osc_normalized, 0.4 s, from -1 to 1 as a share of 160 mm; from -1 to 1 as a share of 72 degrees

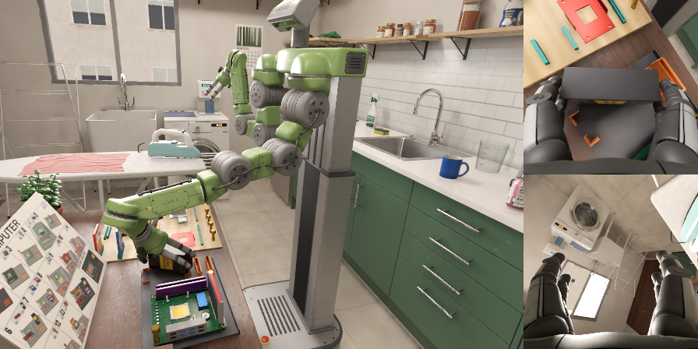R 221 -632 1230, 24 -75 -62, 74 56 -39, 126, tips 18 -74 147, 18 74 147, -18 74 147, -18 -74 147. L 516 238 804, -39 -39 -84, -83 55 13, 126, tips 18 77 145, 18 -77 145, -18 -77 145, -18 77 145. Base. Camera 491 1096 1381, -28 -90 -34, -96 28 4

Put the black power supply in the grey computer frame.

[0.000, 0.000, 0.000, 0.000, 0.000, 0.000, -1.00, 0.000, 0.000, 0.000, 0.000, 0.000, 0.000, 0.000, 0.000, 0.000, 0.000, 0.000, 0.000, -0.025, -0.020, -0.041, 0.000, 0.000, 0.000, -0.97, 0.000, -0.023, 0.011, 0.000, 0.014, 0.011, 0.000, 0.034, 0.008, 0.000, -0.035, 0.011, 0.000, 0.000, 0.000]
